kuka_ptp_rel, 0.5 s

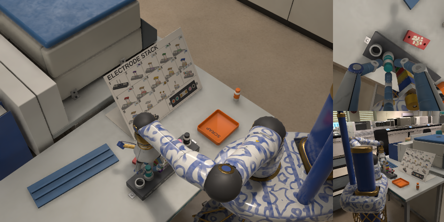R joints -56 67 -86 119 71 76 75, 451 -22 948, 0 0 -100, -71 -71 0, 30, tips 0 -23 147, 20 12 147, -20 12 147. Torso joints 577. Base. Camera 445 692 2111, -5 -64 -77, -100 8 0

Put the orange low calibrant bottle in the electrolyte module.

PTP_REL {A1 -2.89, A2 -3.70, A3 -6.17, A4 -1.84, A5 -6.32, A6 4.13, A7 0.74}
GRIP(34.3)
SET_thumb({thumb_x 0.0, thumb_y -2.0, thumb_z 0.0})
SET_index({index_x 1.9, index_y 0.8, index_z 0.0})
SET_torso({t1 -1.4})
